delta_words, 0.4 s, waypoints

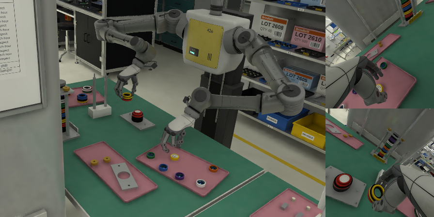R -119 654 1509, 0 100 0, -84 0 -55, 46, tips 13 19 134, 25 81 136, 6 81 135, -11 46 60. L 103 711 1147, 0 100 1, 82 0 58, 44, tips 14 -20 134, 26 -81 136, 7 -80 135, -11 -43 71. Base. Camera 755, 4 43 90, 100 -9 0

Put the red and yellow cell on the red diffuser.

R right 51 down 3 near 72 ccw 10 close 15t500515497i499492499m500494498r500499501 L right 15 down 3 near 25 tipaway 0 open 1t500500500i500500500m500500500r500500499 B500500500
